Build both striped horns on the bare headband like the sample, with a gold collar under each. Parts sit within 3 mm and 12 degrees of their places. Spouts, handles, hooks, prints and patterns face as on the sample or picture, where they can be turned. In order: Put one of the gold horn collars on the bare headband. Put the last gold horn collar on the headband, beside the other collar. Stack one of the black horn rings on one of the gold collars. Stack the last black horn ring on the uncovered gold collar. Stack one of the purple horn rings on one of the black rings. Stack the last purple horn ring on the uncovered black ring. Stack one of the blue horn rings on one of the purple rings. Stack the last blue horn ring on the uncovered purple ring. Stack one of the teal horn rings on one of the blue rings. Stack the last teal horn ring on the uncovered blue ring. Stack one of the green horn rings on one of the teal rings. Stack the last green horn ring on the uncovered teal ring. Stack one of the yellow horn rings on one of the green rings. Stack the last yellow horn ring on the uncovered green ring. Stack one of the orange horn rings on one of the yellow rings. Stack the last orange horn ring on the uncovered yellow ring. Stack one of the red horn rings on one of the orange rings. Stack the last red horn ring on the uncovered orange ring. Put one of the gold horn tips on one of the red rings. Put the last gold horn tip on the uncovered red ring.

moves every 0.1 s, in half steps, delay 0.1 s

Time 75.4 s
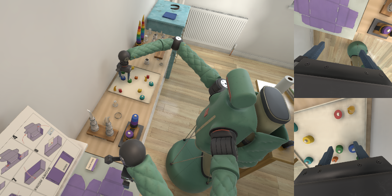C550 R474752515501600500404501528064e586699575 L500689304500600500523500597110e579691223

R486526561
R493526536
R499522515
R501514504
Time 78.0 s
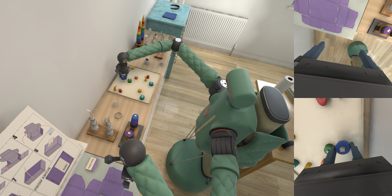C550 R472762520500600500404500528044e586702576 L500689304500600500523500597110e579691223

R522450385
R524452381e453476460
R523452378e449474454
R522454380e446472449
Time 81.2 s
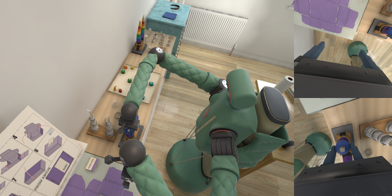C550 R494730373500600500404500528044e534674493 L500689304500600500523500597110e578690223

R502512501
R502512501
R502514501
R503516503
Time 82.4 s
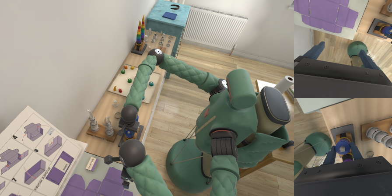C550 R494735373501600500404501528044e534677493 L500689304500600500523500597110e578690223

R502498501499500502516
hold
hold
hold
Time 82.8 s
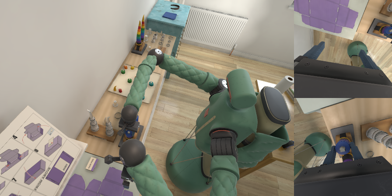C550 R494735373500600500404500528054e534677493 L500689304500600500523500597110e578690223

R503486503
R503468503
R507454517
R512450545
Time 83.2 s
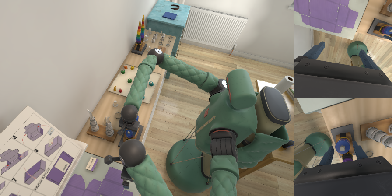C550 R494733373500600500404500528060e534676494 L500689304500600500523500597110e578690223

R517460576500500500500
R522478604e527496584
R524492621
R525504626
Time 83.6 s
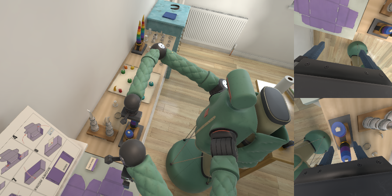C550 R497725387500600500404500528060e539672507 L500689304500600500523500597110e578690223

R525514626
R524520621
R525524613501512498500e546522591
R520526597501534498500e544512573
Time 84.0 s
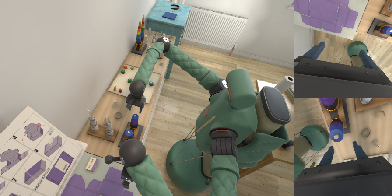C550 R503728414500600500404500528060e550676532 L500689304500600500523500597110e578690223

R517524583502560501500
R515522569502578501500
R514520562500588500500
R512522562500592500500e535494538
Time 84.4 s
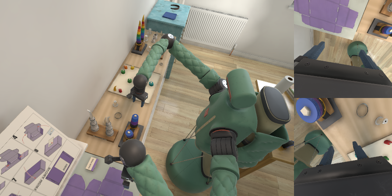C550 R507734432500600500422500563060e560677546 L500689304500600500523500597110e579690223

R512522560500592500500
R513524558500592500500
R513526558500592500500
R514526556500592500500e532500531
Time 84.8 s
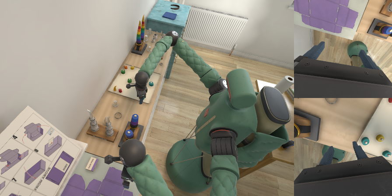C550 R509739445500600500480500598060e569676556 L500689304500600500523500597110e578690223

R514528556500592500500e532498529
R513528558500594500500e532502529
R511528557500592500500e530506528
R513528558500594500500e530506528
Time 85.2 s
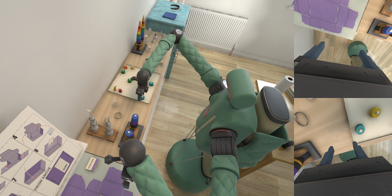C550 R512746456500600500546500589060e578675563 L500689304500600500523500597110e578691223

R514532556500590500500e530508528
R512534560500588500500e532512529
R512536555500568500500e527518525
R511536546500540500500e518520519
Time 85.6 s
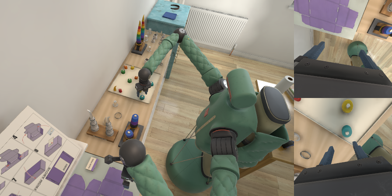C550 R514753468500600500591500541060e587676570 L500689304500600500523500597110e578691223

R509532529500516500500
R504524512
R501516504
R502506501
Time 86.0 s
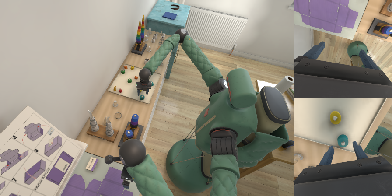C550 R516760475500600500597500523060e591679574 L500689304500600500523500597110e579691223

hold
hold
hold
R501510503500498500500
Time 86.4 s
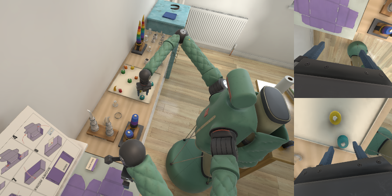C550 R516761475500600500597500524060e590680574 L500689304500600500523500597110e578691223

R501526504
R501536503500498500500
R501536503
R502528501
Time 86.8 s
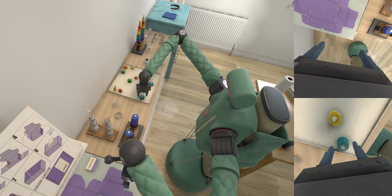C550 R515766475500600500597500525060e589683574 L500689304500600500523500597110e578691223

R502518501500500500460
R502506501500500500460
R502502501500500500460
R501498503500500500460
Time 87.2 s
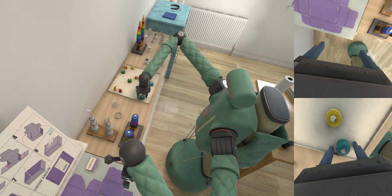C550 R515771475500600500597500525054e588685574 L500689304500600500523500597110e579691223

R501498503500500500490
R502498501500500500490
R502494501500500500490
R502478501
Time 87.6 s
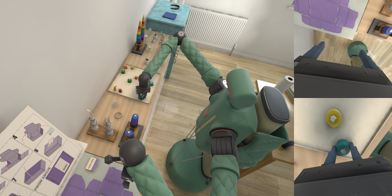C550 R515771475500600500597500525040e588685574 L500689304500600500523500597110e579691223

R502456494e498478493
R498430470499496502500e485464477
R493414444499488502500e467458462
R490418426500460500500e450464450
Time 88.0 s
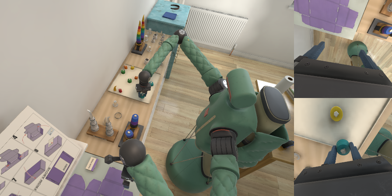C550 R515760471500600500596500527040e588680572 L500689304500600500523500597110e579691223

R489430419500430500500e443474445
R489444419500414500500e441490447
R489446419500406500500e439494444
R491450420500400500500e440496442
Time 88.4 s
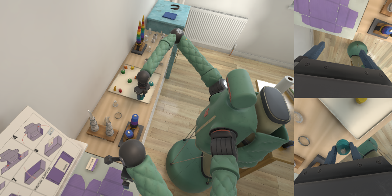C550 R511746454500600500571500571040e578673562 L500689304500600500523500597110e578691223

R491452418498400499500e441498440
R491454420498402499500e441504440
R489452419500402500500e440504436
R490452422499402502500e445504435
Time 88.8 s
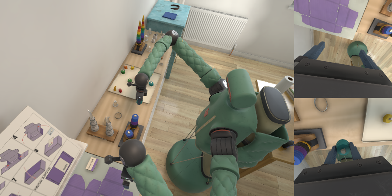C550 R508737437501600500505500600040e566672551 L500689304500600500523500597110e578690223

R489452419497400501500e446506432
R489452419498400499500
R489452417500404500500
R491456420500416500500
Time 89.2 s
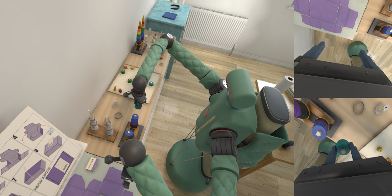C550 R505727419501600500437500578040e556672537 L500689304500600500523500597110e578690223

R492462423500432500500
R493476438497460501500
R495490456497484501500e476498453
R499506480e484504473
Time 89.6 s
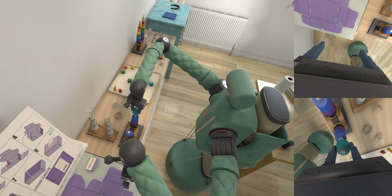C550 R503721404500600500411500547040e547672524 L500689304500600500523500597110e578690223

R502514494
R504512501500500500500
hold
hold
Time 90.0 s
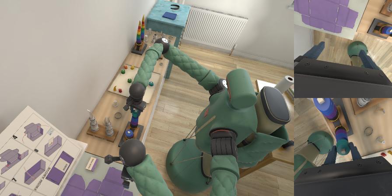C550 R502723402501600500411501546040e545673521 L500689304500600500523500597110e578690223

hold
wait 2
R503496503
hold
R503496503
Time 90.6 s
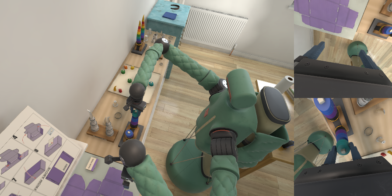C550 R502723402500600500411500546040e545673521 L500689304500600500523500597110e578690223

hold
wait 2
R504506501
R504512499
R503514499
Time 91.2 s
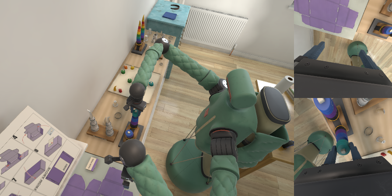C550 R503724403500600500411500546040e545673522 L500689304500600500523500597110e578690223

R502512501
R504514501
R504516501
R501518503
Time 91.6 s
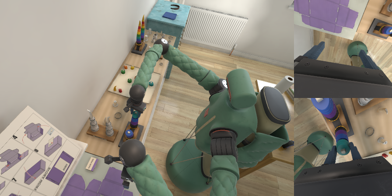C550 R503727402500600500411500546040e545675522 L500689304500600500523500597110e578690223

R501520503
R503520503
hold
R503506503
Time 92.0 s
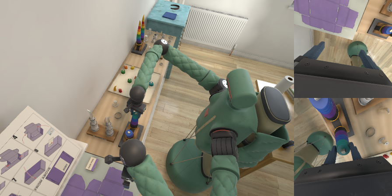C550 R503729402500600500411500546040e544676522 L500689304500600500523500597110e578690223

R502500501
R504498501
hold
hold
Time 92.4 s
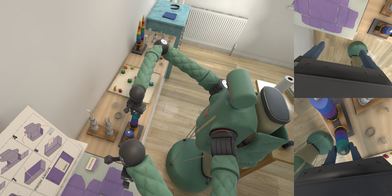C550 R503729402501600500411500546040e544676522 L500689304500600500523500597110e578690223

R503498503500498500516
hold
R504498501500500500500
hold
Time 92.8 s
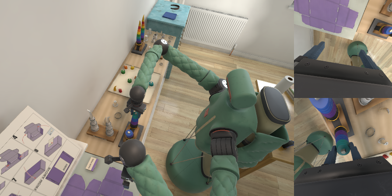C550 R503729402500600500411500545041e545676522 L500689304500600500523500597110e578690223

R501496503
R502482505
R505472515
R515476541
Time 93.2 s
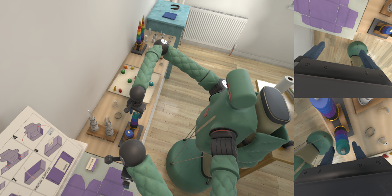C550 R503728403500600500411500545056e545675522 L500689304500600500523500597110e578690223

R522488574500502500504
R529504602500508500500e545512582
R533516620500516500500e558516598
R535524626500522500500e565524602
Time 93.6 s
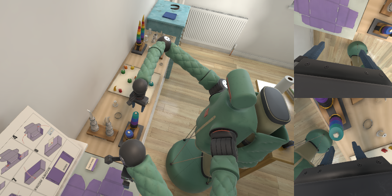C550 R507726416500600500412500548057e552675535 L500689304500600500523500597110e578690223

R534526623500526500500e568528599
R534528623500528500500e574528595
R535528626501530498500e581530593
R535530626501530498500e585532588
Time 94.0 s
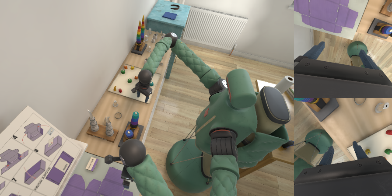C550 R514732443500600500422500563060e569680557 L500689304500600500523500597110e578690223

R534530625500530500500e588534581
R532528622500528500500e592534576
R534528623501528498500e596536571
R536528624503530499500e598538565
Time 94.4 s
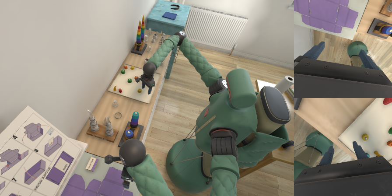C550 R522739469500600499438500578060e590686575 L500689304500600500523500597110e578691223

R534528623502530501500e602538560
R532532622500528500500e602536552
R532536622500526500500
R532542612500520500500
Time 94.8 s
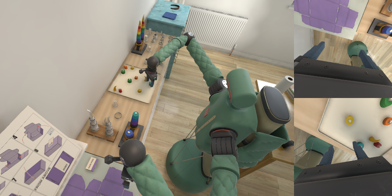C550 R529745495500600500456500590060e614694589 L500689304500600500523500597110e579691223

R526544592502512501500
R519546566502506501500
R511546536
R505536517
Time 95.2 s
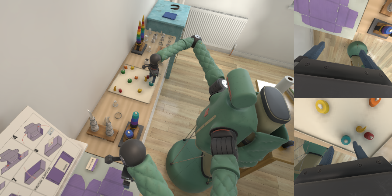C550 R535755514500600500466500594060e632702595 L500689304500600500523500597110e579691223

R502524505
R502510501
hold
hold
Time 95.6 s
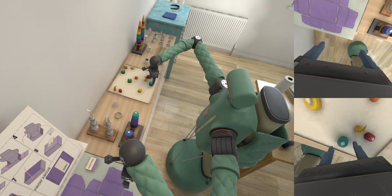C550 R535761517500600500466500594060e634705596 L500689304500600500523500597110e578691223

hold
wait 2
R501498498e489490496
Re489490496
hold
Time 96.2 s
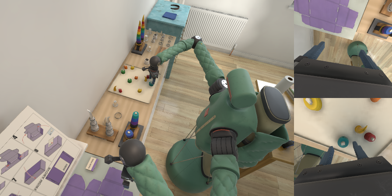C550 R535761516500600500466500594060e634704595 L500689304500600500523500597110e578691223

hold
R501512503
R503526503
R503536503
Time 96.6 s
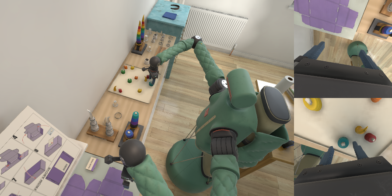C550 R535764516500600500466500594060e633705596 L500689304500600500523500597110e578691223

R501538503
R502530501
R502518501500500500460
R502506501500500500460
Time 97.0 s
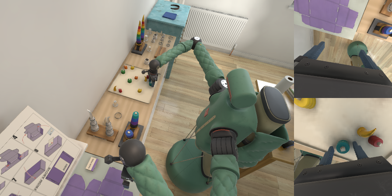C550 R535770517500600500466500594060e633707596 L500689304500600500523500597110e578691223

R502500501500500500460
R502498501500500500460
R502498501500500500490
R502498501500500500490
R502496501500500500490
R501480496
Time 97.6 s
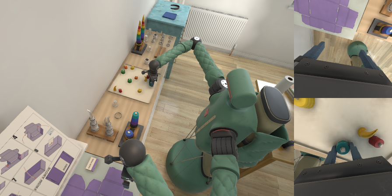C550 R535771517500600500466500594040e633707596 L500689304500600500523500597110e578691223

R500460489
R491438465
R484426437500498500500e437466481
R478420413500492500500e415456471
